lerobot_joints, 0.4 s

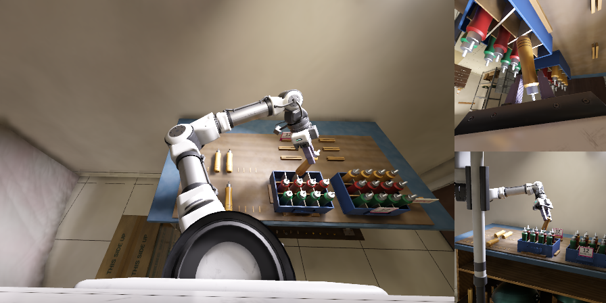R joints -29 78 81 106 -118 -79 37, 582 -300 982, -49 -48 -73, 85 -46 -26, 29. Torso joints 667. Base. Camera 245 1 1451, 61 1 -79, 2 -100 0
{"j1.pos": -29.1, "j2.pos": 78.4, "j3.pos": 81.5, "j4.pos": 105.9, "j5.pos": -118.2, "j6.pos": -78.9, "j7.pos": 37.5, "grip.pos": 27, "t1.pos": 667.5, "forward.pos": 0.0, "left.pos": 0.0, "turn_left.pos": 0.0}

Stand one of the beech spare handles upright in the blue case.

{"j1.pos": -22.8, "j2.pos": 71.7, "j3.pos": 79.3, "j4.pos": 103.1, "j5.pos": -116.5, "j6.pos": -77.2, "j7.pos": 58.1, "grip.pos": 16, "t1.pos": 667.5, "forward.pos": 0.0, "left.pos": -0.2, "turn_left.pos": 0.0}
